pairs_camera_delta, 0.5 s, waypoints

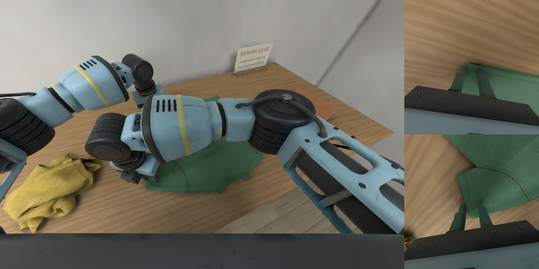R -159 134 420, 5 62 78, 98 12 -16, 27. L -198 -95 598, 1 53 85, 92 -35 20, 29. Base. Head 0 52. Camera 1227, 0 -62 -79

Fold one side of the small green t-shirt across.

R: position x=+1 y=+2 z=+2 rotation rx=-0.4 ry=+0.4 rz=-0.3 grip=-4 | L: position x=+1 y=+2 z=+4 grip=-7 | base forward=+0 left=+0 turn_left=+0.0 | head pan=+0.1 tilt=+0.0
